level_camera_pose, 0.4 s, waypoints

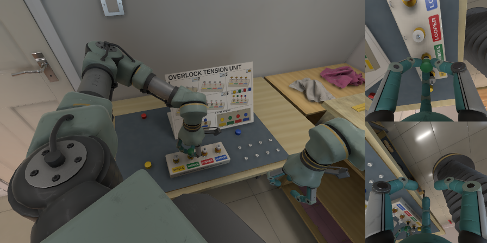R 321 525 219, 0 100 0, -64 0 -76, 36, tips 0 -26 132, 23 13 133, -23 13 133. L 31 572 379, 0 100 0, 52 0 -85, 19, tips 0 18 146, 15 -9 145, -14 -9 146. Base. Head 47 46. Camera 662, 0 73 69, 100 0 0
R580631305500600500436500424036t500500500i500500500m500500500 L508643345500600500552500415019t500500500i500500500m500500500 B500500500 E500500

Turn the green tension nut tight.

R580631305500600501435501424036i500499500 L508644345500600500470500405005t500475486i474519480m528519478
